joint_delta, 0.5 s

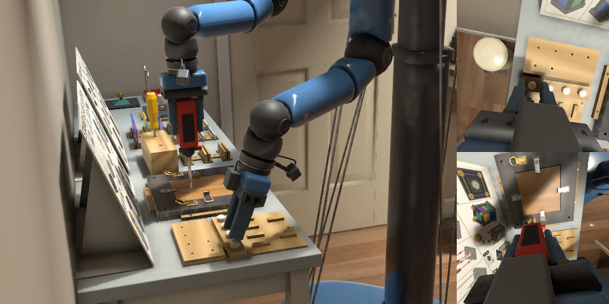R joints -45 39 53 0 -92 126, 491 191 195, 0 0 -100, -99 -16 0, 46. L joints 37 -3 87 11 -67 -33, 419 425 54, 34 4 -94, 12 -99 0, 32. Torso joints 815. Base. Camera 526 1508 585, -9 -94 -33, -99 11 -5

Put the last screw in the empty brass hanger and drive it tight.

R485551395501558516490 L499500500499501502500 B500500500
